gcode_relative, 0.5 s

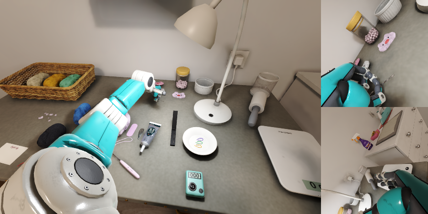R 358 -52 258, 38 92 10, 85 -31 -43, 63, tips 10 -8 81, 14 69 82, 3 70 83, -8 70 80, -19 69 68. L 396 469 23, 7 -3 -100, -85 -52 -5, 0, tips 11 -26 72, 13 -33 73, 4 -29 43, -7 -27 39, -14 -26 35. Camera 109 69 398, 46 61 -65, 80 -60 0

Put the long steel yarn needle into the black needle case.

T2 G91 G1 X-0.4 Y0.3 Z14.6
